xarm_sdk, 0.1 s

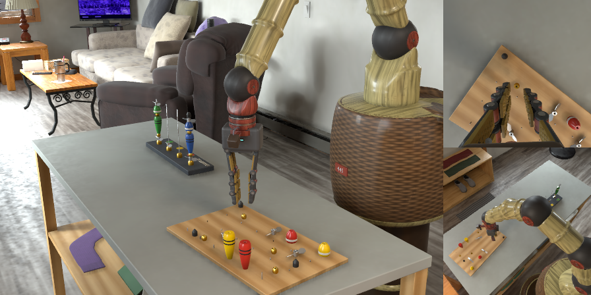R 599 159 77, -1 -1 -100, -79 61 0, 24. Base. Camera 1148 1339 628, -37 -88 -31, -92 39 -3
arm.set_servo_cartesian([598.9, 158.5, 76.7, -179.9, -0.8, -127.4])
arm.set_gripper_position(152)
base.move(0.0, 0.0, 0.0)

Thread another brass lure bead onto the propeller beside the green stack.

arm.set_servo_cartesian([598.9, 158.9, 66.3, -180.2, -0.1, -127.6])
